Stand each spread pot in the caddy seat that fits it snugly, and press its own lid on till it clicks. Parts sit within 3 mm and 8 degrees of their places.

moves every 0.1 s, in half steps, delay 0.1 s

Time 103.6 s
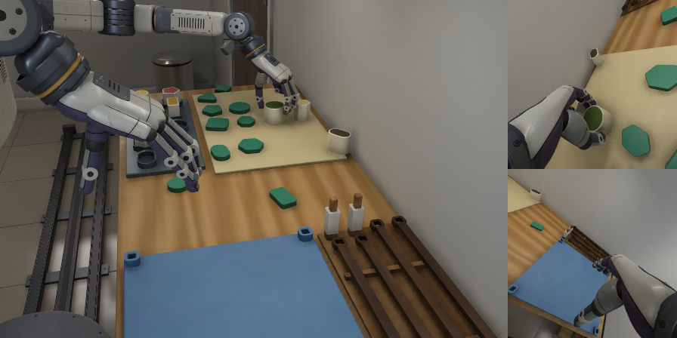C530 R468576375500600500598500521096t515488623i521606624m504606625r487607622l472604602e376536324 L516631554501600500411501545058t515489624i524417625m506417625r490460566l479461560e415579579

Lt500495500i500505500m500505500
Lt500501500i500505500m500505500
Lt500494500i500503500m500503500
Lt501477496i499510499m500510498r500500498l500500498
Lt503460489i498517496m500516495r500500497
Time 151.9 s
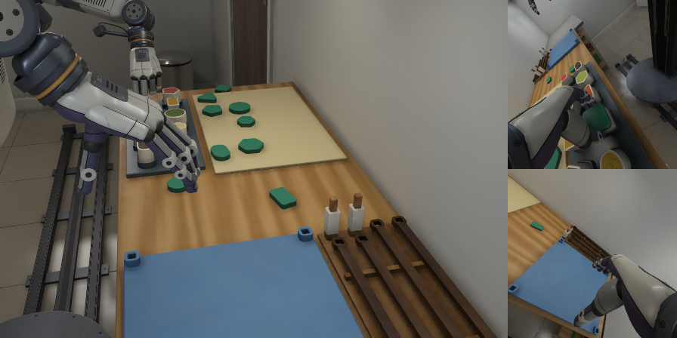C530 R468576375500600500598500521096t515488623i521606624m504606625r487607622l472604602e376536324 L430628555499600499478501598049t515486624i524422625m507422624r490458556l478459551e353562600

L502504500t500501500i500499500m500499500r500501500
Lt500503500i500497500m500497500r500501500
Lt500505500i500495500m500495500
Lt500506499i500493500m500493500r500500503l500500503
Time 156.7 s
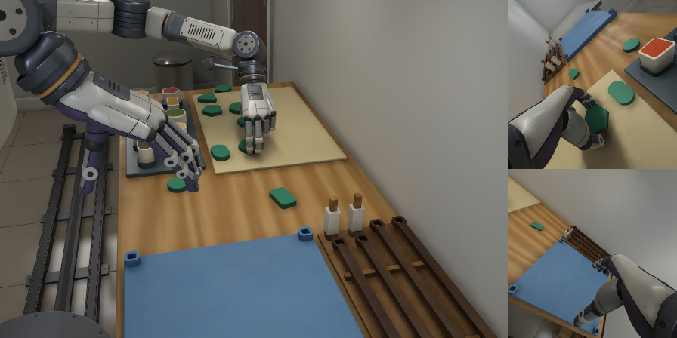C530 R468576375500600500598500521096t515488623i521606624m504606625r487607622l472604602e376536324 L501638516500600500485500599060t515491624i523416625m506416625r490460566l479461560e426577569

Li500505500
Lt499500500i501500500m500500501
Lt501484498i500507499m500507499r500500499l500500498
Lt502468493i499515498m500515496r500500497
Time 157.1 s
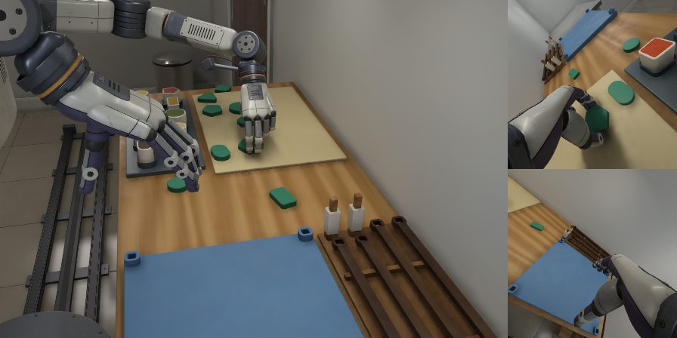C530 R468576375500600500598500521096t515488623i521606624m504606625r487607622l472604602e376536324 L501638516500600500485500599054t515488624i524419625m506419625r490460566l479461560e426577569

Lt504457487i498521496m500521494l501500497
Li498521496r500500497
L500494500t504458486i498523495m499522493r500500497l501499497
L500482500r500500497
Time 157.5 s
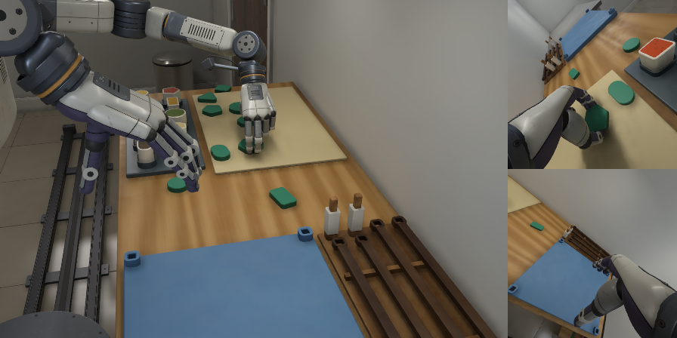C530 R468576375500600500598500521096t515488623i521606624m504606625r487607622l472604602e376536324 L501638516500600500485500599049t515485624i524421625m507420625r490460562l479461557e426576569

L494458499r500500497l500500498
L486430499r500500497l500500498
L463420500500494500500
L432430504500482500500r500499498l500499498e445454566
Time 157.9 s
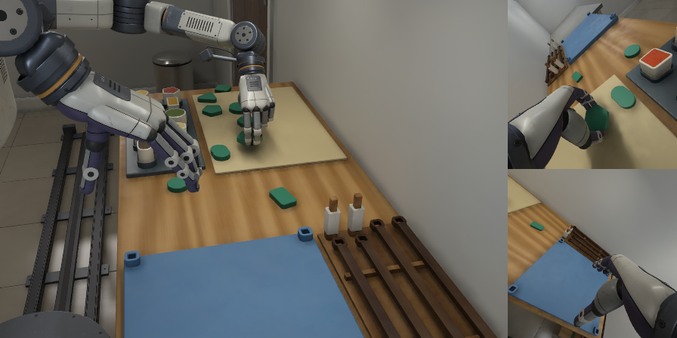C530 R468576375500600500598500521096t515488623i521606624m504606625r487607622l472604602e376536324 L499628516501600500484500599049t515485624i524421625m506420625r490460559l479460554e423571573

L403456504500472500500
L386478506500468502500
L380494505500468502500t505458486r500499499l500499498
L383500504498468502500
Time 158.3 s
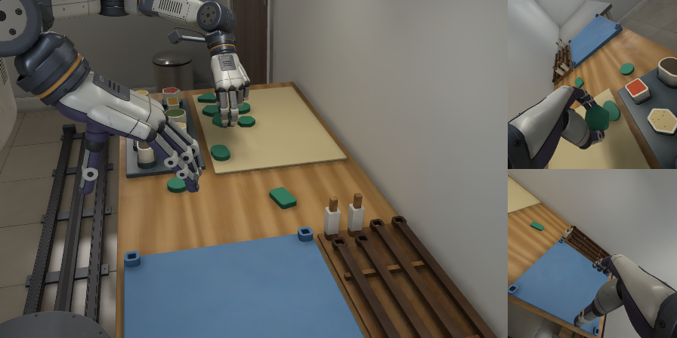C530 R468576375500600500598500521096t515488623i521606624m504606625r487607622l472604602e376537324 L480620517500600501466499594049t515484624i524421625m506420625r490459558l479459552e406565588

L383500502498468500500e404484549
L381500503500468502500r499499499e401482544
L383500504500468502500
L389504503498468502500
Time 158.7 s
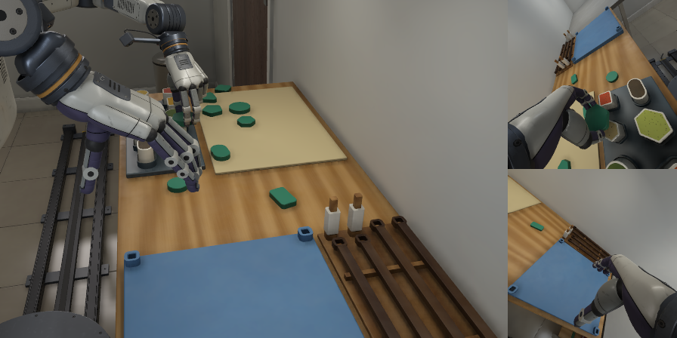C530 R468576375500600500598500521096t515488623i521606624m504606625r487607622l472604602e376536324 L456620518500600501446500584049t516485624i524420625m506420625r490458556l478459551e386562597

L405506502498474502500
L430510501500482502500
L457514501
L480516500
